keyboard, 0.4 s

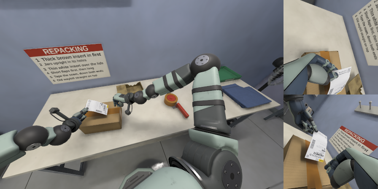R -165 476 365, -44 90 3, -78 -40 47, 0, tips 17 37 67, 15 40 104, 5 37 62, -8 34 56. L -316 447 311, 32 16 93, 64 -76 -9, 0, tips 13 -34 104, 20 -44 105, 4 -40 104, -8 -37 46. Base. Head -30 46. Camera 648, 0 72 69, 100 0 0

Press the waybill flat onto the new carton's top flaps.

L> a3 f34 w5 q1
